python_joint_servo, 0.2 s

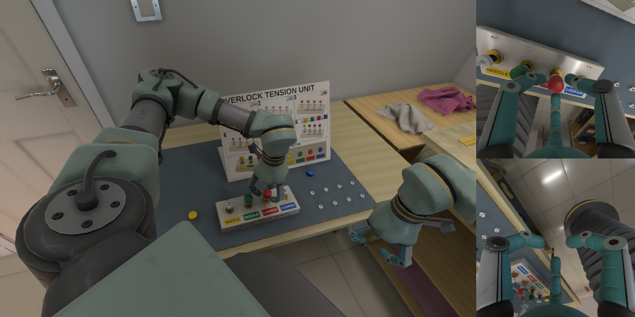R joints 89 12 -103 97 -120 91 51, 464 1 138, 0 0 -100, -99 -12 0, 36, tips 0 -26 132, 23 13 133, -23 13 133. L joints 77 58 -97 117 -132 93 53, 415 287 96, 0 0 -100, 94 34 0, 35, tips 0 25 147, 22 -13 147, -22 -13 147. Torso joints 389. Base. Head 47 46. Camera 81 61 664, 47 50 -73, 73 -68 0
right.servo_j([1.557, 0.215, -1.804, 1.685, -2.094, 1.594, 0.886])
right.gripper.move(0.036)
right.move_thumb(0.000, -0.026, 0.132)
right.move_index(0.023, 0.013, 0.133)
right.move_middle(-0.023, 0.013, 0.133)
left.servo_j([1.346, 1.004, -1.686, 2.038, -2.304, 1.620, 0.931])
left.gripper.move(0.035)
left.move_thumb(0.000, 0.025, 0.147)
left.move_index(0.022, -0.013, 0.147)
left.move_middle(-0.022, -0.013, 0.147)
torso.move(0.389)
base.move(0.000, 0.000, 0.000)
head.move(0.819, 0.811)

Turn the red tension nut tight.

right.servo_j([1.556, 0.215, -1.805, 1.684, -2.095, 1.594, 0.886])
right.move_index(0.023, 0.012, 0.132)
left.servo_j([1.263, 1.007, -1.578, 2.035, -2.350, 1.682, 1.477])
left.move_index(0.022, -0.013, 0.146)
left.move_middle(-0.022, -0.012, 0.147)
